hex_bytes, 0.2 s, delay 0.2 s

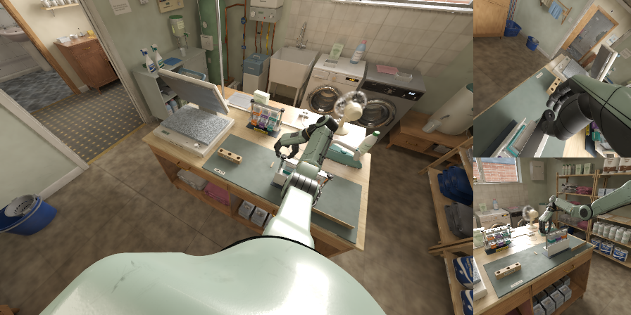R 259 689 578, 0 100 0, -92 0 38, 33, tips 20 30 149, 31 83 150, 8 82 150, -13 48 80. Base. Camera 944, 0 78 63, 100 0 0

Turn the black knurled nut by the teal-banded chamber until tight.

8047FF805808816797B63800800800800800800800800800800800800800800800
